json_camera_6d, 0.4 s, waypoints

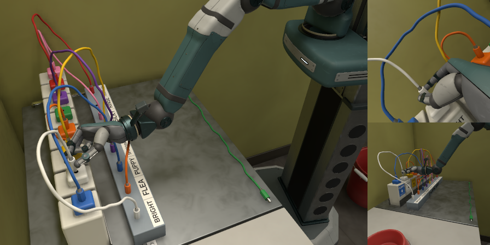R -243 83 709, -36 69 -62, -93 -26 25, 4, tips 16 33 125, 16 57 125, 7 45 62. Base. Camera 726, 1 -77 -64
{"arm": {"position": [-0.243, 0.083, 0.709], "rotation": [-0.006, -0.672, -0.741, -0.932, -0.265, 0.248], "gripper": 0.004, "thumb": [0.016, 0.033, 0.125], "index": [0.016, 0.057, 0.125], "middle": [0.007, 0.045, 0.062]}, "base": [0.000, 0.000, 0.000]}

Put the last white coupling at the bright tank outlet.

{"arm": {"position": [-0.243, 0.089, 0.714], "rotation": [-0.006, -0.672, -0.741, -0.931, -0.267, 0.250], "gripper": 0.000, "thumb": [0.018, 0.045, 0.121], "index": [0.018, 0.046, 0.121], "middle": [0.007, 0.045, 0.062]}, "base": [0.000, 0.000, 0.000]}
